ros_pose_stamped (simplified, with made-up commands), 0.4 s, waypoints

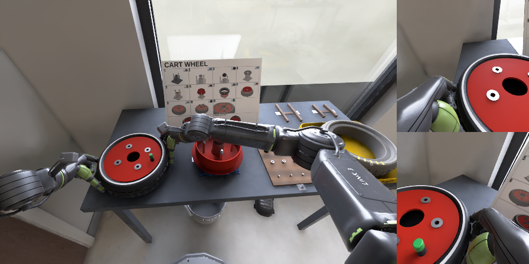R 496 98 37, -17 42 -89, 93 36 -1, 74, tips 7 -14 122, 10 107 122, 6 44 74, -10 40 66, -21 39 60. L 414 300 38, 18 -42 -89, -92 -40 0, 73, tips 8 14 122, 10 -106 123, 6 -44 74, -10 -40 66, -21 -39 59. Base. Head -4 45. Camera 102 -4 523, 71 -5 -71, -7 -100 0
right_pose: {position: {x: 0.4960, y: 0.0984, z: 0.0367}, orientation: {x: -0.550, y: -0.802, z: -0.129, w: 0.194}}
right_gripper: {position: 0.0741}
right_thumb: {thumb_x: 0.0073, thumb_y: -0.0135, thumb_z: 0.1217}
right_index: {index_x: 0.0102, index_y: 0.1073, index_z: 0.1221}
right_middle: {middle_x: 0.0060, middle_y: 0.0437, middle_z: 0.0745}
right_ring: {ring_x: -0.0097, ring_y: 0.0404, ring_z: 0.0660}
right_little: {little_x: -0.0209, little_y: 0.0393, little_z: 0.0597}
left_pose: {position: {x: 0.4139, y: 0.3001, z: 0.0384}, orientation: {x: 0.813, y: -0.534, z: 0.195, w: 0.129}}
left_gripper: {position: 0.0735}
left_thumb: {thumb_x: 0.0082, thumb_y: 0.0139, thumb_z: 0.1217}
left_index: {index_x: 0.0102, index_y: -0.1056, index_z: 0.1229}
left_middle: {middle_x: 0.0061, middle_y: -0.0437, middle_z: 0.0742}
left_ring: {ring_x: -0.0100, ring_y: -0.0404, ring_z: 0.0663}
left_little: {little_x: -0.0213, little_y: -0.0393, little_z: 0.0595}
base: {forward: 0.0000, left: 0.0000, turn_left: 0.000}
head: {pan: -0.070, tilt: 0.785}

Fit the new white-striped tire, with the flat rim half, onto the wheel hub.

right_pose: {position: {x: 0.4894, y: 0.1085, z: 0.0372}, orientation: {x: -0.540, y: -0.807, z: -0.131, w: 0.201}}
right_gripper: {position: 0.0604}
right_thumb: {thumb_x: 0.0235, thumb_y: -0.0105, thumb_z: 0.1237}
right_index: {index_x: 0.0219, index_y: 0.1043, index_z: 0.1250}
right_middle: {middle_x: 0.0059, middle_y: 0.0437, middle_z: 0.0747}
right_ring: {ring_x: -0.0098, ring_y: 0.0401, ring_z: 0.0656}
right_little: {little_x: -0.0216, little_y: 0.0392, little_z: 0.0592}
left_pose: {position: {x: 0.4153, y: 0.2903, z: 0.0381}, orientation: {x: 0.806, y: -0.542, z: 0.197, w: 0.133}}
left_gripper: {position: 0.0583}
left_thumb: {thumb_x: 0.0235, thumb_y: 0.0105, thumb_z: 0.1238}
left_index: {index_x: 0.0193, index_y: -0.1048, index_z: 0.1239}
left_middle: {middle_x: 0.0061, middle_y: -0.0434, middle_z: 0.0744}
left_ring: {ring_x: -0.0101, ring_y: -0.0406, ring_z: 0.0664}
left_little: {little_x: -0.0211, little_y: -0.0393, little_z: 0.0593}
base: {forward: 0.0001, left: 0.0000, turn_left: 0.000}
